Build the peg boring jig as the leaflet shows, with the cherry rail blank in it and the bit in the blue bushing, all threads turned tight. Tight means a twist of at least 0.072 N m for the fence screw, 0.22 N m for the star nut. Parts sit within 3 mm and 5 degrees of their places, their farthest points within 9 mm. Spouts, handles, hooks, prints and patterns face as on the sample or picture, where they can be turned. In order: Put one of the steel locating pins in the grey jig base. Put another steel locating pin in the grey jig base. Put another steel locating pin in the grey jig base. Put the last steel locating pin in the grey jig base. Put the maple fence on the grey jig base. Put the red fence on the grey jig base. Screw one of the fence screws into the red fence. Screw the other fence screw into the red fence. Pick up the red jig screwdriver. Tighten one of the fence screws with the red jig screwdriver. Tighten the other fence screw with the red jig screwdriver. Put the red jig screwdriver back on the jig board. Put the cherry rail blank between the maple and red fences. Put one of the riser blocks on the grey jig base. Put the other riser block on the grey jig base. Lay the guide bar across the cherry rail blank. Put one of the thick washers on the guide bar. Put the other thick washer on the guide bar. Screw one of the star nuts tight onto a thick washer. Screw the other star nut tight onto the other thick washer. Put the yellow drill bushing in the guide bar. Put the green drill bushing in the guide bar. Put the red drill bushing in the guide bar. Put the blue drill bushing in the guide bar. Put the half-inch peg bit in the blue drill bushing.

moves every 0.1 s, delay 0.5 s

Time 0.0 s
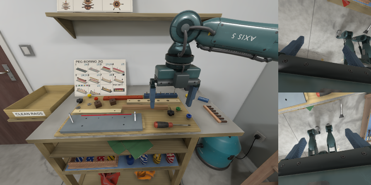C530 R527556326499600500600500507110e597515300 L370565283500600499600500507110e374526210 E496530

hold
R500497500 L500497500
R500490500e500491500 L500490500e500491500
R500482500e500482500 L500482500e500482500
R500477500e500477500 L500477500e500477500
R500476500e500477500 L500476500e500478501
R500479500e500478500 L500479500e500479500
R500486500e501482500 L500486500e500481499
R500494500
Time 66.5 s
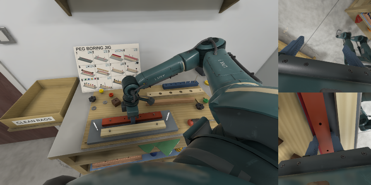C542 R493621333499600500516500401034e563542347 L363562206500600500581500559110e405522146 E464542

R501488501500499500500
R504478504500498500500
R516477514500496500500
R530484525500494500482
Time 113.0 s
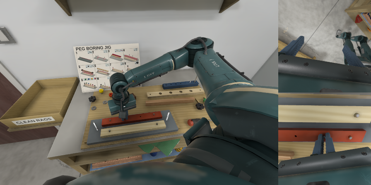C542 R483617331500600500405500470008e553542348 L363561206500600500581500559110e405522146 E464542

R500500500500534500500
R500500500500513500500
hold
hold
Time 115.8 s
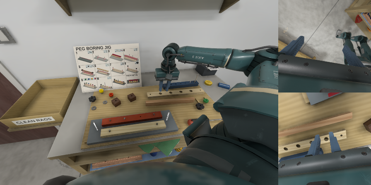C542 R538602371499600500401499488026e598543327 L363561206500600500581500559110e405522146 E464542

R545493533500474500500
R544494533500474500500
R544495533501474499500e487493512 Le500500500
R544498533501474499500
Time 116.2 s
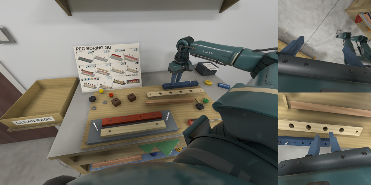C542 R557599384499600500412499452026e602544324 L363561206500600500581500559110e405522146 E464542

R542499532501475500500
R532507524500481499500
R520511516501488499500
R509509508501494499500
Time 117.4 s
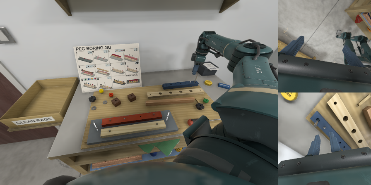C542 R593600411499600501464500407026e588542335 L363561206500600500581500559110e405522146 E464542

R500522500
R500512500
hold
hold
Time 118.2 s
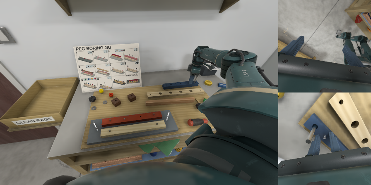C542 R593619411499600501464501407026e585549337 L363561206500600500581500559110e405522146 E464542

hold
hold
hold
hold
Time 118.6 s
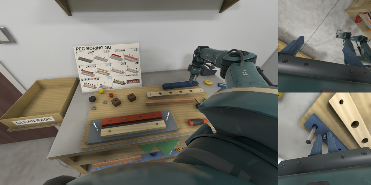C542 R593619411498600501464500407011e585549337 L363561206500600500581500559110e405522146 E464542

R500489500
R500478500
R500471500
R500469500
R499468500500497500500
R497468497500494500500
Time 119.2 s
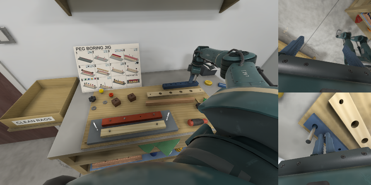C542 R593618411498600501464500407008e585549337 L363561206500600500581500559110e405522146 E464542

R488474489500489500500
R478483481500485500500
R469493474499483500500
R464499470499482500500
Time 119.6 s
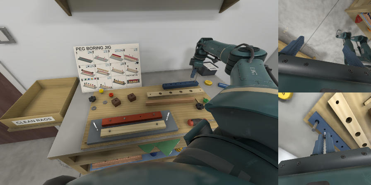C542 R593606411498600501465500406008e587545336 L363561206500600500581500559110e405522146 E464542

R462502468499482501500
R462504468500482501500
R461505467499482501500
R461506468499482500500
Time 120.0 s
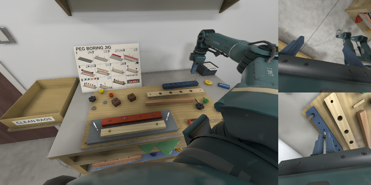C542 R586596405499600501482501402008e594542331 L363561206500600500581500559110e405522146 E464542

R461506468499482500500
R461506468499481501500
R462505467499482501500
R462505467500482501500
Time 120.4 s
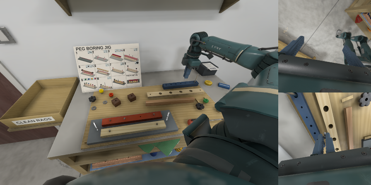C542 R571597392499600501508501400008e602544324 L363561206500600500581500559110e405522146 E464542

R462505468500482500500
R462505469499482500500
R462505469499482500500
R462505468499482501500e488494512 Le500501500
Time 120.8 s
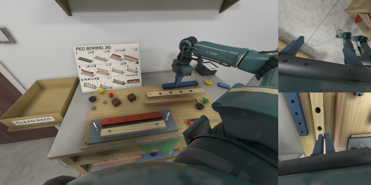C542 R554599378499600500534501406008e604544321 L363561206500600500581500559110e405522146 E464542

R462505468500482501500
R462504469500482500500
R463506467499482500500
R462505468500482500500
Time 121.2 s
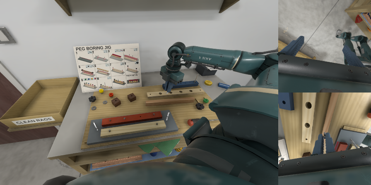C542 R538601365499600500558501418008e602544323 L363561206500600500581500559110e405522146 E464542

R462505468500482501500
R463505470500483501500
R471506475499486500500e469495517
R479506481499490500500
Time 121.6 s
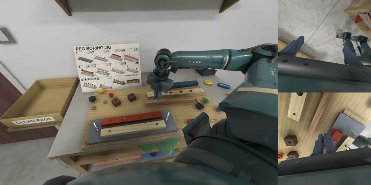C542 R522604351500600500577500436008e596542329 L363561206500600500581500559110e405522146 E464542

R489504490500495501500
R496502497500498501500
hold
hold
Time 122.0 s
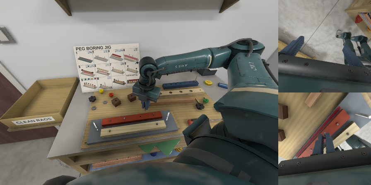C542 R507606338499600500591501458008e584540338 L363561206500600500581500559110e405522146 E464542

hold
hold
R500506500
R500512500
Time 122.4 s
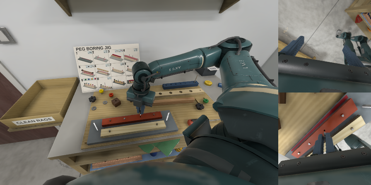C542 R503608334499600500594501465008e577540341 L363562206500600500581500559110e405522146 E464542

R500513500
R500510501
R500506500
R500502500
hold
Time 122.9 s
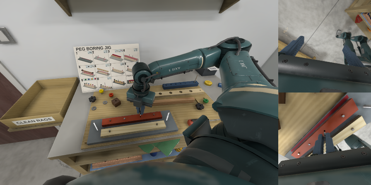C542 R503609334499600500593501465008e577540341 L363562206500600500581500559110e405522146 E464542

hold
R500505500
R500510500
R500512500
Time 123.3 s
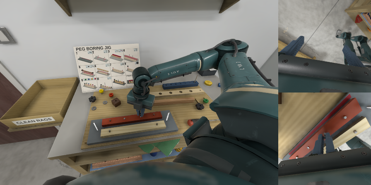C542 R503613334499600500593501464008e576542342 L363562206500600500581500559110e405522146 E464542

R500510500
R500506500
hold
hold
R500502500500522500500
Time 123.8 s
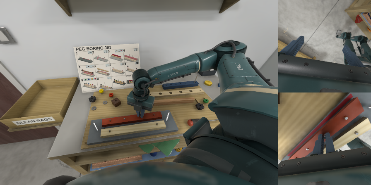C542 R503616334499600500593501464008e576543342 L363562206500600500581500559110e405522146 E464542

R500502500500544500500e500500500
R500502500500554500500
R500502500500554500500
R501502500500555500500
R500501500500555500500e501501500 Le501500500
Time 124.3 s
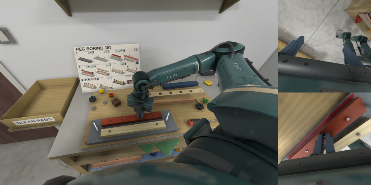C542 R503617335499600500593501464008e575544342 L363562206500600500581500559110e405522146 E464542

R500501500500555500500
R500501500500555500500
R500501500500555500500e501501501
R500501500500555500500
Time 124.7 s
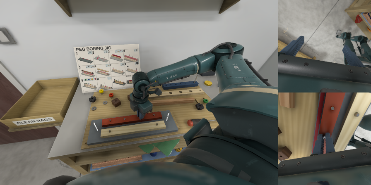C542 R503618335499600500550501413008e575545342 L363562206500600500581500559110e405522146 E464542

R500501500500555500500
R500501500500554500500
R501501500500554500500e500500500
R501501499500554500500
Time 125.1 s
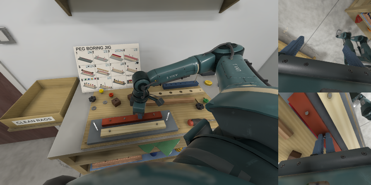C542 R503617335499600500473500404008e576545342 L363562206500600500581500559110e405522146 E464542

R500501500500554500500
R500500500500554500500
R500500500500555500500e500502500
R500500500500555500500
